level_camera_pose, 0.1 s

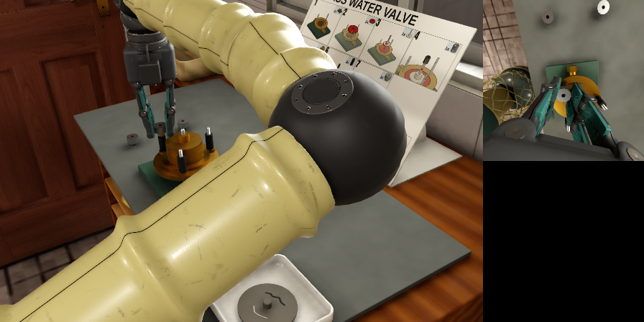R -167 402 779, -1 100 0, 99 1 11, 22. Camera 1405, -2 53 85, 100 5 0
R458600445499600500599501511022

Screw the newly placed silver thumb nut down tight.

R458601445499600500599500512012
